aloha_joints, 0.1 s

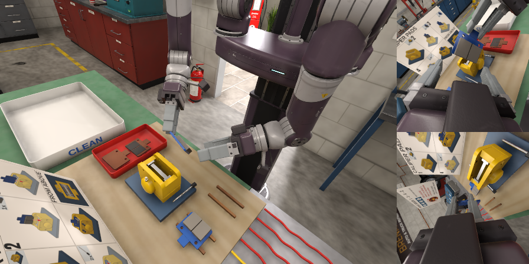R joints -5 35 40 108 -33 -55 93, 478 -55 230, 63 50 -60, -52 -30 -80, 26. L joints 5 52 35 108 -48 -78 -47, 452 64 216, 64 -67 -38, -74 -41 -53, 94. Torso joints 877. Base. Camera 751 284 602, -57 -49 -66, -69 72 7
[0.095, 0.908, 0.610, 1.888, -0.838, -1.354, -0.822, 1.00, -0.079, 0.619, 0.691, 1.877, -0.574, -0.965, 1.626, 0.27, 0.877, 0.000, 0.000, 0.000]

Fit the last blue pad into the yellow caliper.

[0.025, 0.950, 0.618, 1.883, -0.553, -1.388, -0.601, 1.00, -0.170, 0.574, 0.733, 1.848, -0.342, -0.963, 1.242, 0.00, 0.877, 0.000, 0.000, 0.000]
